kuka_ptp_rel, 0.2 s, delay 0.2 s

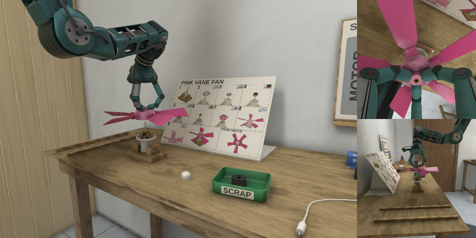R joints -47 18 87 40 -97 105, 310 347 944, 0 0 -100, 64 -77 0, 18, tips 0 -18 135, 15 9 135, -14 8 135. Torso joints 818. Base. Camera 362 -414 1035, 8 98 -16, 100 -9 -3

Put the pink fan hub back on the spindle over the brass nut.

PTP_REL {A1 -0.01, A2 -0.13, A3 -2.85, A4 -0.16, A5 2.28, A6 -1.91}
GRIP(3.3)
